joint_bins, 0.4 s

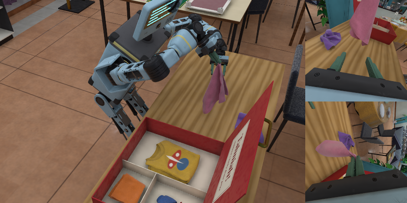R joints 151 19 -86 97 -102 90 -14, 555 -31 1206, 70 2 -71, 71 3 70, 3. L joints 110 67 -88 108 -40 38 -64, 525 186 975, 24 -87 -42, -96 -26 0, 61. Torso joints 384. Base. Camera 793 -1297 2056, -32 67 -67, 90 44 0

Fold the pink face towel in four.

122 141 135 137 132 114 100 10 132 128 123 126 136 132 166 141 128 128 128 128
